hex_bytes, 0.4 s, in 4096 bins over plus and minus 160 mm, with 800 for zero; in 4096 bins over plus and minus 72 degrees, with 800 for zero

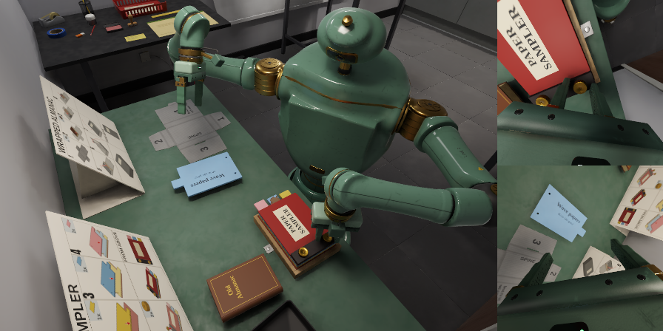R -168 507 702, -10 91 -41, -21 -42 -88, 110. L 206 700 389, 0 100 1, 99 0 -11, 38. Base. Camera 773, 0 74 68, 100 0 0

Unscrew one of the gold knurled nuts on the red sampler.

8008008008008008000007FB7FC7DC800800800B80800800800
